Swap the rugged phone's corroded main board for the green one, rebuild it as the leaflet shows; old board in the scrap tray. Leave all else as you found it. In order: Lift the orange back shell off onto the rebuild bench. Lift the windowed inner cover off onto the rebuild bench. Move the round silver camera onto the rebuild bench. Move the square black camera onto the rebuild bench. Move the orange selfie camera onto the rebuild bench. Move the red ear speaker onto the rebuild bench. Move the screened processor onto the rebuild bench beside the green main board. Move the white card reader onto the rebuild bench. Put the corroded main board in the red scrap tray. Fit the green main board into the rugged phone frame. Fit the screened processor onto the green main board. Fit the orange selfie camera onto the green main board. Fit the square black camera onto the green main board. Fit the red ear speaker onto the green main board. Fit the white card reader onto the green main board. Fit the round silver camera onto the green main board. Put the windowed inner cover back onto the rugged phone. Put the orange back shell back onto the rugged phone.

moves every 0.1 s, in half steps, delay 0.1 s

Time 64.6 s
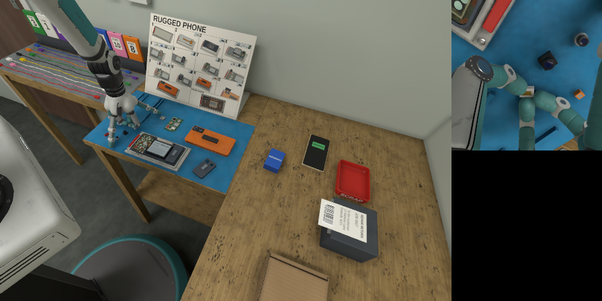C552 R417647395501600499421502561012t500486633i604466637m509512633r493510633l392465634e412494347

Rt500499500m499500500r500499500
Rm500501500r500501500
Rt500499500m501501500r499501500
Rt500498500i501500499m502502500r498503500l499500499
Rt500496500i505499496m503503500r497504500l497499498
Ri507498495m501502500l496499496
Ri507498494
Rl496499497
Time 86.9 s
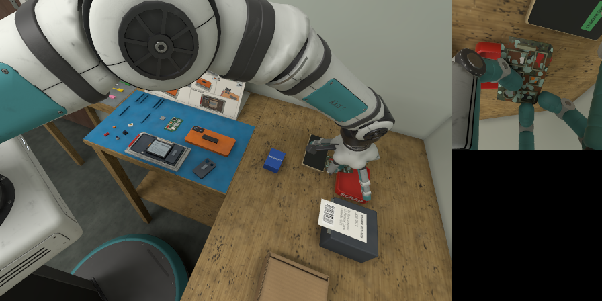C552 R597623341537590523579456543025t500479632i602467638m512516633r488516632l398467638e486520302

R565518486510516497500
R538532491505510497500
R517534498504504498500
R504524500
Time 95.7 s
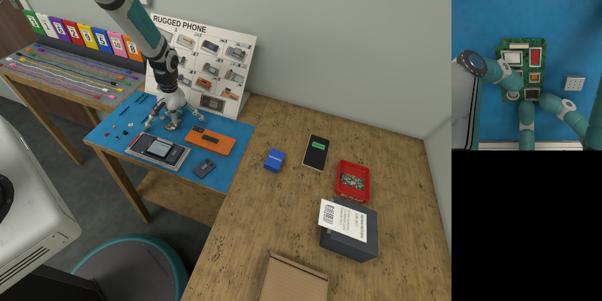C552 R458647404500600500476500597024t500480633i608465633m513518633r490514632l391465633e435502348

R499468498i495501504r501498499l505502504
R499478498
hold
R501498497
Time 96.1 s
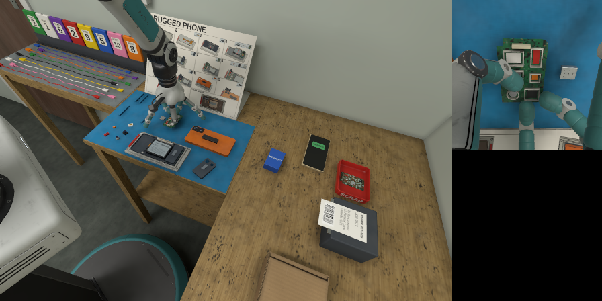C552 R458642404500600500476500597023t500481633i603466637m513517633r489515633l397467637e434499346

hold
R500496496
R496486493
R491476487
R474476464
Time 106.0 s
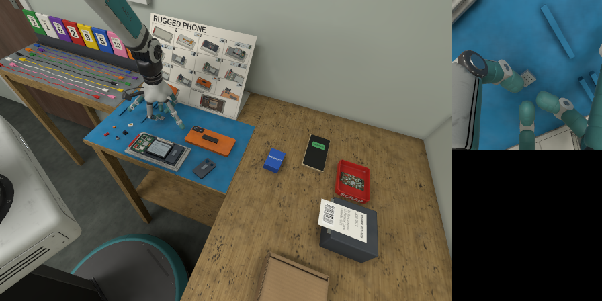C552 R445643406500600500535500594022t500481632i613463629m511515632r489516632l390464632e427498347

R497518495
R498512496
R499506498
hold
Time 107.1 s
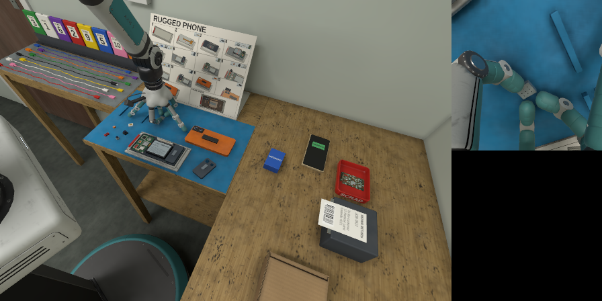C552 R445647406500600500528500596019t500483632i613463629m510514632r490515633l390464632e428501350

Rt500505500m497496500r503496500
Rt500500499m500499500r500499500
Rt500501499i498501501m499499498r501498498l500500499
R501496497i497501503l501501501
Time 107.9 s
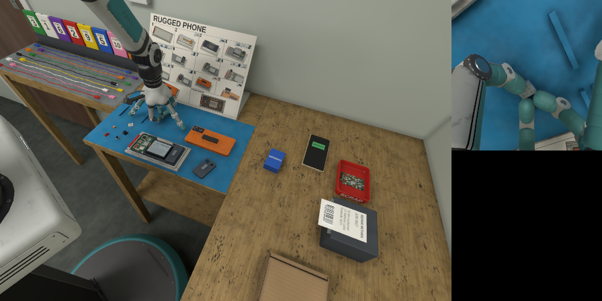C552 R444644406500600500528500596015t500485633i609465633m509513633r491513633l395466636e427500349

hold
R500494500
hold
hold
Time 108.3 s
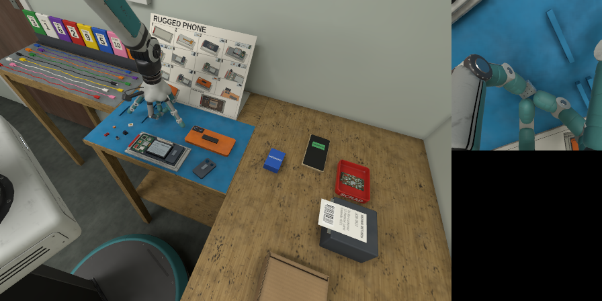C552 R445641406500600500528500596015t500485633i608465633m509513633r491513633l396466637e427497347

R499484494
R498472483
R493470456501502497500
R486476426499504494500
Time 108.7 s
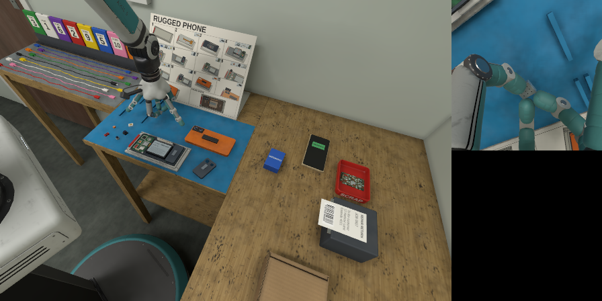C552 R444638404500600500528500596015t500485633i608465634m509513633r491513633l396466637e426495345

R479486396498506492500
R475496380496508493500
R476506386496508493500
R481512404496506493500
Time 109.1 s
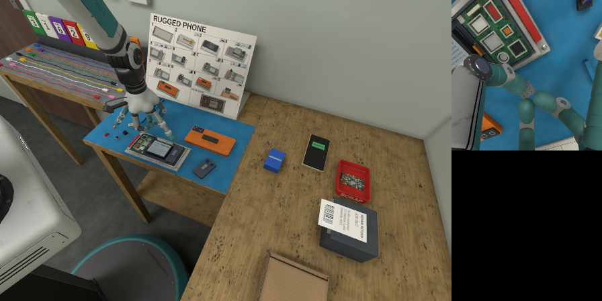C552 R440636382505600498533500594015t500485633i608465634m509513633r491513633l396466637e423485336

R488520439498504496500
R494524472499502498500
R499516489
hold
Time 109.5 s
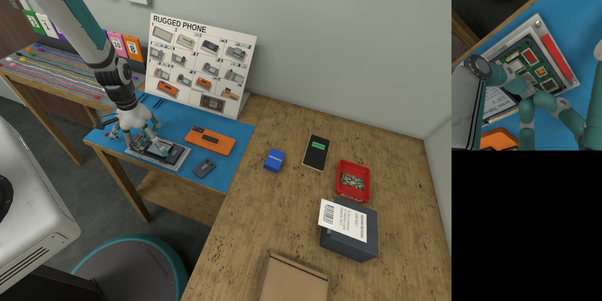C552 R437640372508600497535500594015t500485633i608465634m509513633r491513633l396466637e422484335

R501498497m498499499
hold
R501500497
R501504497
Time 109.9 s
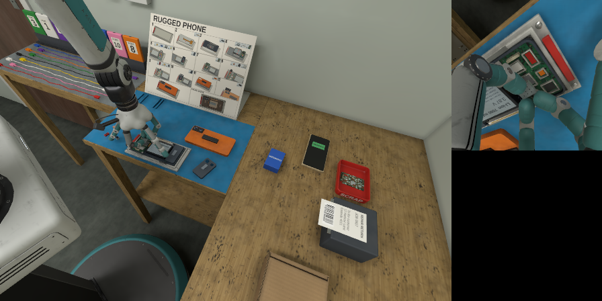C552 R438641372508600497535500594015t500485633i608465634m509513633r491513633l396466637e422484335

R501510497
R499510498
R499508498
R499504498
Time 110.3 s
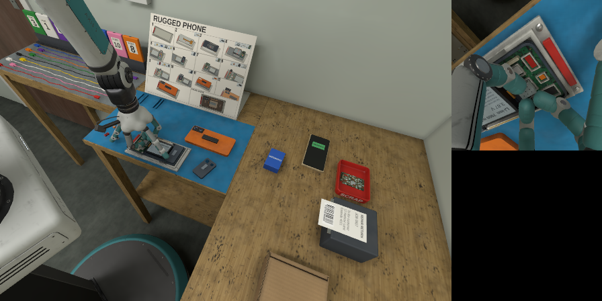C552 R438643371508600497535500594015t500485633i608465634m509513633r491513633l396466637e422485337

hold
hold
hold
Rm499499499l497499498
Rt500501500m500499500r501499500l499500499
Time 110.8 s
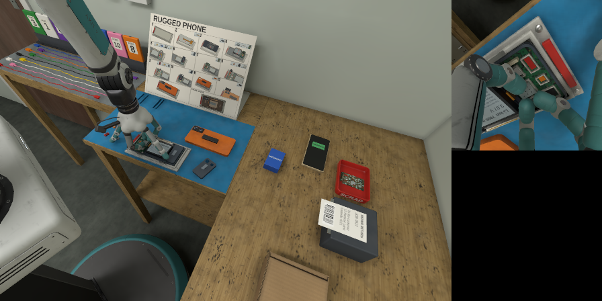C552 R437643372508600497535500594015t500485633i608465634m509513633r491513633l396466637e423486337

Rt500499500m500501500r500501500l499500500
Rr499501500
R501498497t500498500m501501500l502500501
Rt500497500i502500498m502501500r499501500l498499498
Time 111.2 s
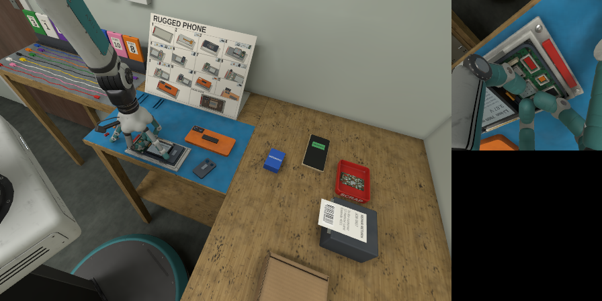C552 R437643372508600497535500594016t500485633i608465634m509514633r490513633l395466636e423486337

Ri503499497m501501500l495498496
Ri504499497l492498493
Rl493498494
R501490497r500500499l493498494
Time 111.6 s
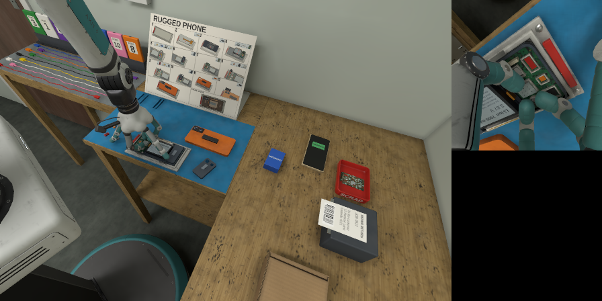C552 R438643371508600497535500594019t500482633i609464633m510514633r490514633l394465635e423486337

R501480497i503499497l493498494
R499472498l496499496
R499470498l498499498
R501480497l499499498
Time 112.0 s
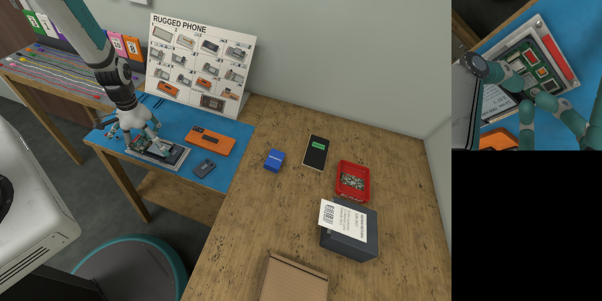C552 R438640372508600497535500594019t500482633i612464630m510514633r490514633l388464630e422484335

R501492497l497499497
hold
Rl496499496
R499498498t500502500m499498500r501499500l498499498
R494498501500494500500t500502499m499498499r501499499
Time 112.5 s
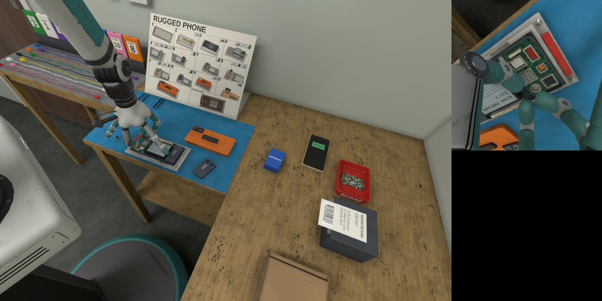C552 R438638371508600497535500594019t500482633i613463629m510514633r490514633l389464631e421482333

R487498505501484502500t500507495i497501503m496494496r504495496l500501500
R477498512499468503500t500503500i500501500m499498500r501498500l498500498
R465498519497454504500t500504498i498501502m498497498r502497498l499500499
R454498524496440505500t500498502i501500499m501501502r499501502l497499497
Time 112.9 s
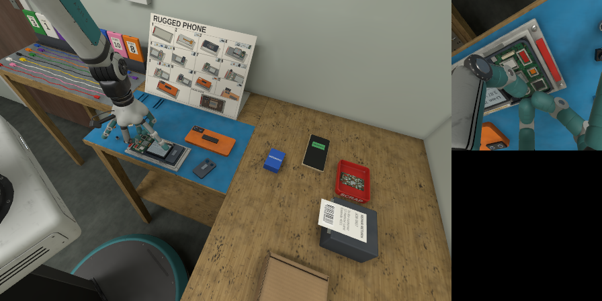C552 R434638374507600498519501598010t500487631i612464630m508511631r492511631l391465632e420482334

R447498528497432506500t500499501i501499499r500500501
R445498529498428505500
R445498529498428505500r500500501
R443498530498428505500
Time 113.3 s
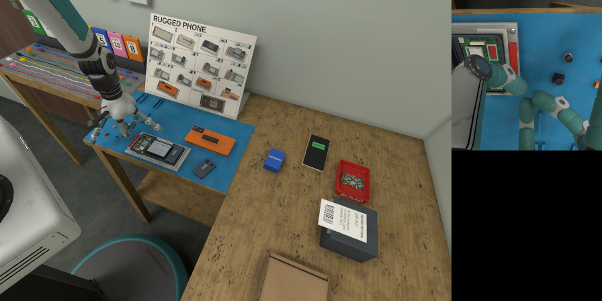C552 R423638380505600498470503595012t500486632i613463629m508511633r492511632l391465633e415483336

R444498532499426507500
R445500529501428506500
R447500528500430504500
R452504525502438504500
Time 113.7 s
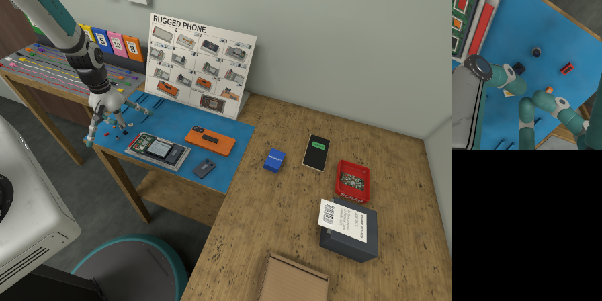C552 R412638386502600499430502571012t500486632i613463629m508511633r492511633l391465632e409485339

R461510521502448504500
R473514514502464504500
R485514506501480502500
R494510501501492502500
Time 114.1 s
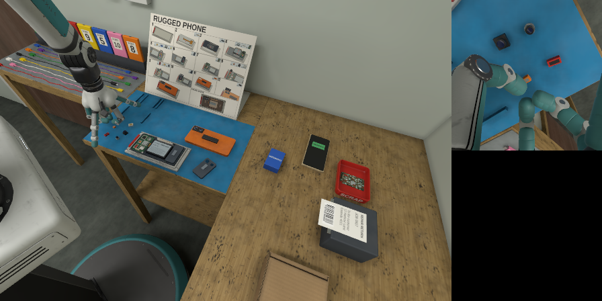C552 R403640392500600500408500538012t500486632i613463629m508511633r492511633l391465632e405488342

hold
R501498497500500500500
hold
hold
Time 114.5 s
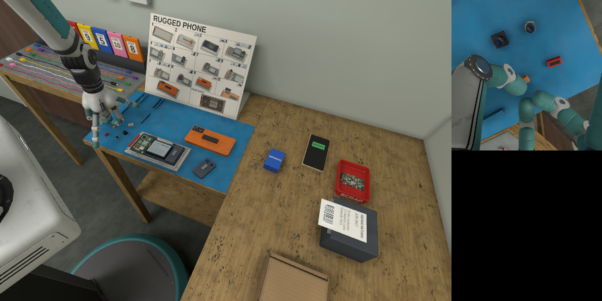C552 R403641392500600500407500536012t500486632i613463629m508511633r492511633l391465632e405489343

R501504497500506500500
R502510499500510500500
R502518499500510500500
R501522497500508500500
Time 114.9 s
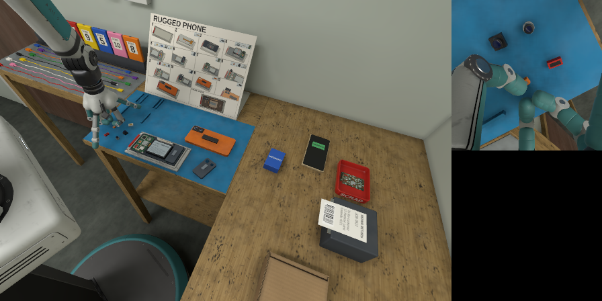C552 R403643392500600500409500540012t500486632i613463629m508511633r492511633l391465632e405490344

R501520497
R499512498
hold
hold
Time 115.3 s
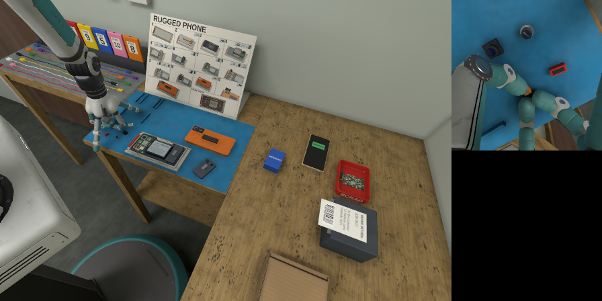C552 R403647392500600499410500543012t500486632i613463629m508511633r492511633l391465632e405493346

hold
R501498497t500503500m498497500r502497500
Rt500505500m497496500r503496500
Rm497496500r503496500
Rt500505501m497496500r503496500
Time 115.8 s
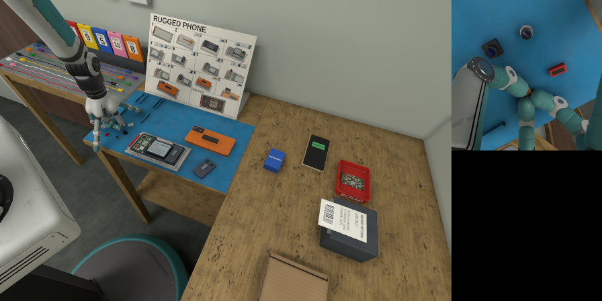C552 R403647392500600499410500543006t500489632i613463629m507509633r493509633l391465632e404493347

Rt500500501m499499499r501499499
Rt500502498i498501502m498498497r502498497l498499498
R499498498i496502504l501500500
R499490498t500503498i494502505m497497498r503497498l502500501
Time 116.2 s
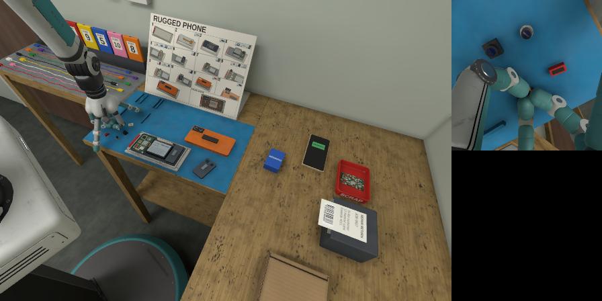C552 R403647392500600500410500543004t500490633i612463629m507508633r493508633l391465632e404493346

R501478497t500503498l502501502
R501468497i496501503
R501470497i495501504l499500499
Ri494502504
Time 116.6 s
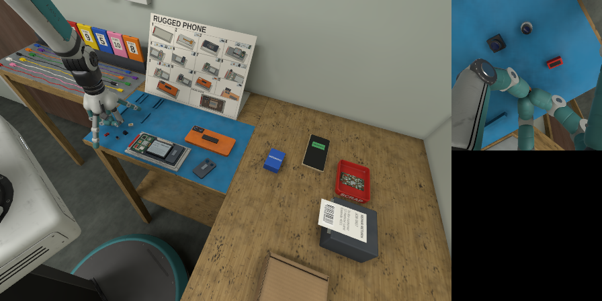C552 R403642392500600500410500543004t500490633i606466635m507508634r493507634l394466636e405490344

hold
Ri498501502m497497497l502500501
Ri499501501l504501502
R504494495
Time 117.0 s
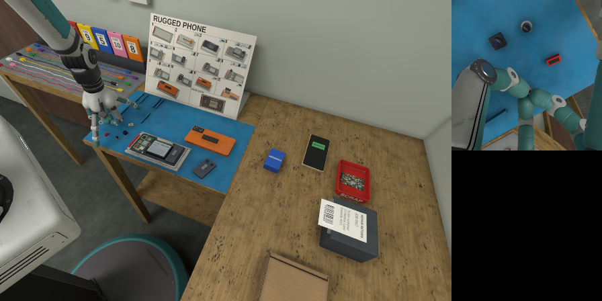C552 R403641392500600499410500543004t500490633i602467638m507508634r493507634l396466636e405489343

R511488490i501500499r503497497l504501503
R527484479502498499500i500500499
R549484465502496499500i499500500
R573488450500496500500
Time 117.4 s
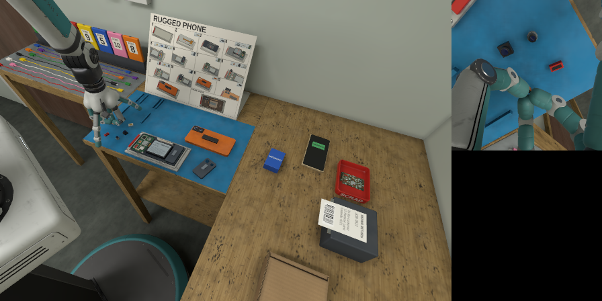C552 R407639389500600500409500542004t500490633i601468639m507508634r493507634l400467639e406487341

R589494442500494500500
R591498441500494500500
R582504445500494500500
R561508457
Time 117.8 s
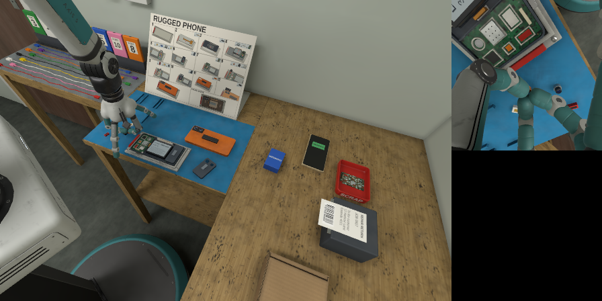C552 R425638378499600500408499538004t500490633i600468639m507508634r493507634l400467640e416483336

R538510473
R517508484499498498500
R506504494
hold
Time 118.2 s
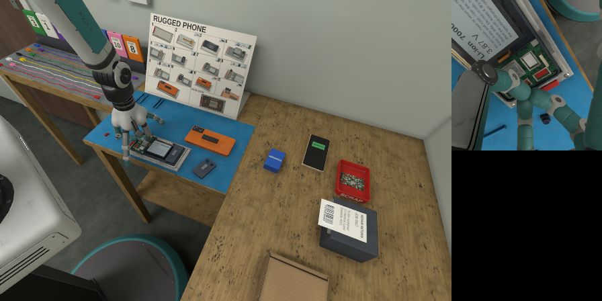C552 R432641373500600500407500536001t500493631i600468639m507506633r493506632l401467640e422484335

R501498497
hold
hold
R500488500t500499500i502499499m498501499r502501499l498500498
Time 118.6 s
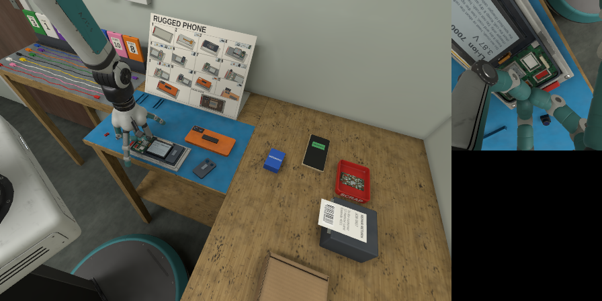C552 R432641373500600500407500536001t500493631i600468639m507506633r493505632l401467640e422484335

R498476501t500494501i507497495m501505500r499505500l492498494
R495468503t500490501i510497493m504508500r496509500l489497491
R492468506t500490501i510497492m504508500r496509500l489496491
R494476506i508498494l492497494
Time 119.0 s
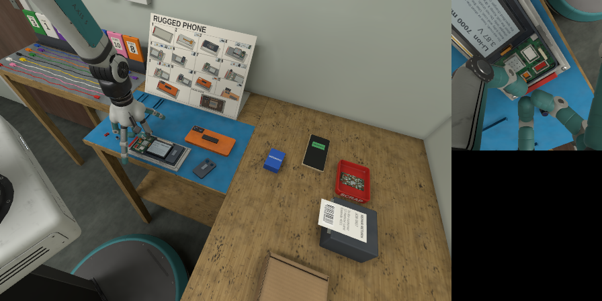C552 R432637373500600500407500536009t500488632i605466635m508510632r492509632l395466635e421481332

hold
Ri502499498
hold
Rt500501500m500499500r500499500
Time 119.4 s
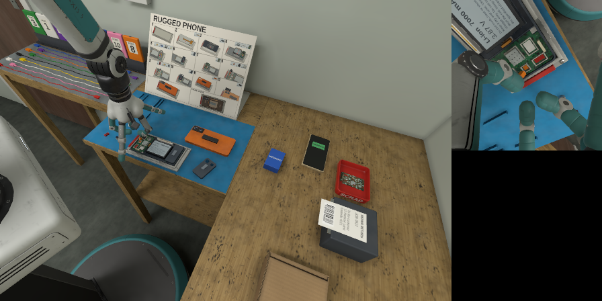C552 R431634374500600500407500536021t500481633i612464630m511515633r489515632l388463630e420480331

R504502503500506500500
R506510508500514500500t500505497i500500499m498496497r502497497l501500500
R510514511500518500500t500502500i502499498m499499500r501499500l499500499
R509516509500518500500t500503499i502500498m498498499r502498499l499500499
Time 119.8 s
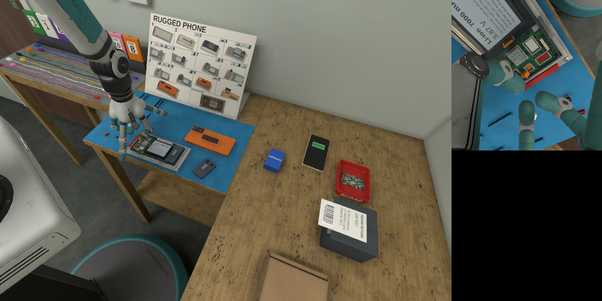C552 R432636376500600500409500542017t500484631i610464632m510513631r490514631l390464632e420481332

R506510506502512499500t500498502i503499497m501501502r499501502l497499497
R503502501502506499500t500500501m500500501r500500501
R501498497t500499501i503499497r500500501l496499496
hold
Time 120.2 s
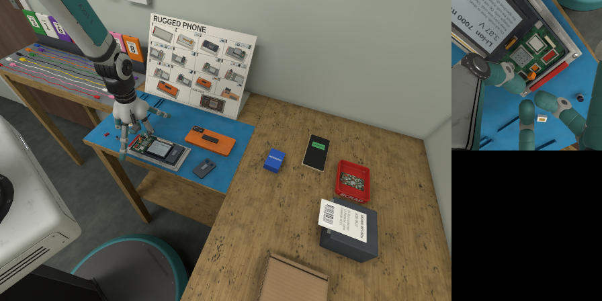C552 R433637377500600500413500549017t500484633i610464632m510513633r490514632l390464632e421483334

Rt500501500i503499497l497499497
R499502494500496500500
R497508490500490500500t500504498i501500499m498497498r502497498l498499498
R496516488501488502500t500501500i502499498m499498500r501498500l497499497
R496522488501490502500t500503498i502499498m498498498r502498498l498499498
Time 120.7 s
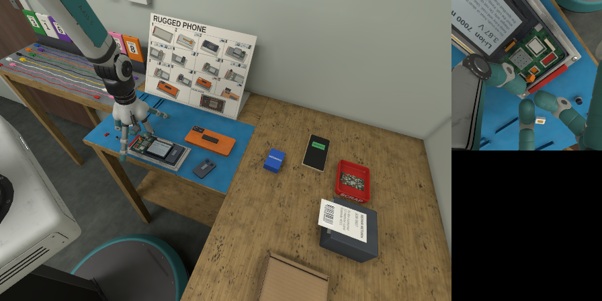C552 R433639376500600500411500546015t500485632i611464631m509512632r491513632l390464632e421483335

R498522492500494500500t500499501m500501501r500501501l497499497
R499516494i503499497m500501501r500500501
R501506497t500499501m500500501
Rl497499497
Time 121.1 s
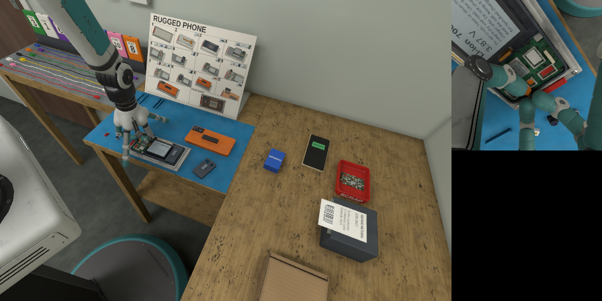C552 R432643375500600500409500542012t500486632i611464631m508512632r492512632l390464632e422486338

R501500497
Rt500500501
Rl497499497
hold
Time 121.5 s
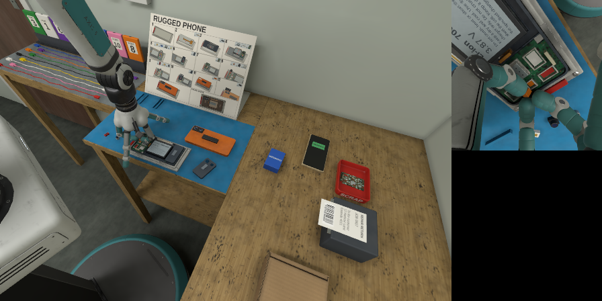C552 R432643375500600500409500542012t500487632i612464630m508511632r492512633l389464631e422486338

Rt500501501i501500499m499498500r501498500l498499498
Rt500504501m497496500r503496500
Rr503496500
Rt500504501m497496500r503496500l499500499
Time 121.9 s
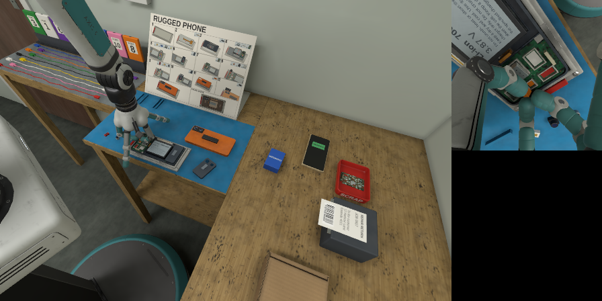C552 R432643375500600500409500542008t500489632i611464631m507510633r492510633l388463630e422486338

Rt500499500m496495500r501499499
Rt500501499m498499498r502498498
R499498498t500502498i499500500m498499497l502501502
R499494498t500504498i498501502m498499497r503498498l503501502
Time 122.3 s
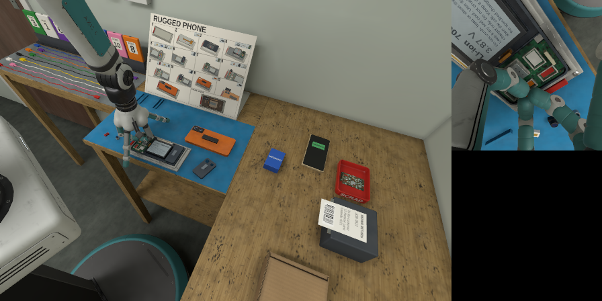C552 R432643375500600500409500542004t500490633i610464631m506507634r493508634l389464631e422486338

R501486497i498501502l503501503
R501480497i499500501
R501478497
R499484498l500500499
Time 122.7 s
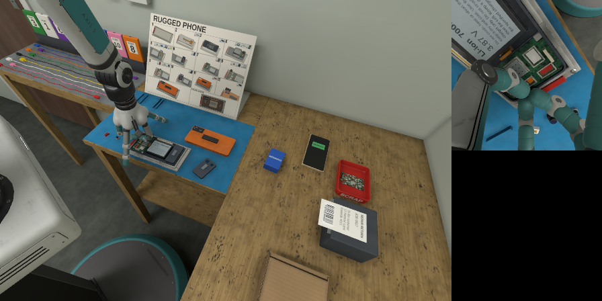C552 R432641375500600500409500542003t500491633i607465634m506507633r493508633l394465635e422485336

hold
hold
hold
R494498506
